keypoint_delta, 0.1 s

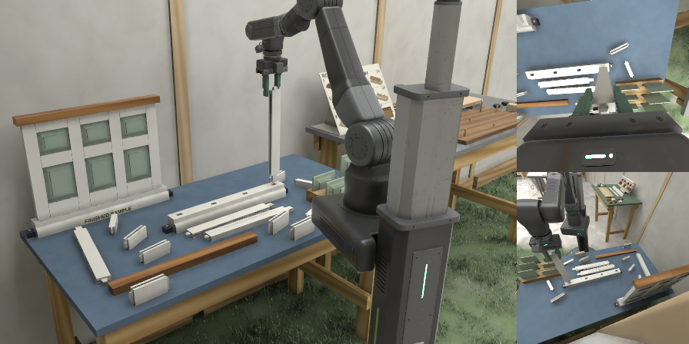R 47 412 1841, -2 100 3, 79 0 61, 39. Base. Camera 821, 0 37 93, 100 0 0

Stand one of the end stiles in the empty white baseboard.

R499502498508500506493500494
